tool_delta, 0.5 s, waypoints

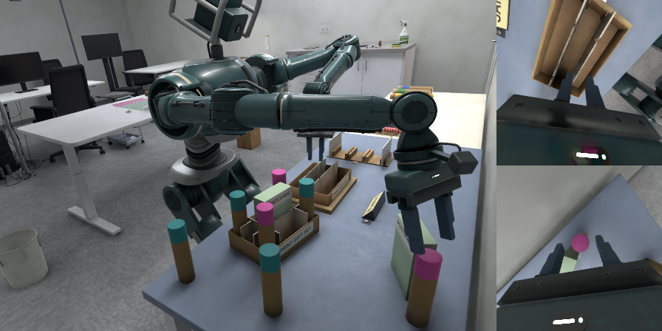R 273 341 416, 15 94 -30, -91 0 -42, 59. L 188 410 947, 0 100 0, -94 0 33, 24. Base. Camera 527, -3 41 91, 100 8 0

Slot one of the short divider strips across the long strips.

R500500500 L463496490500500431500 B500500500
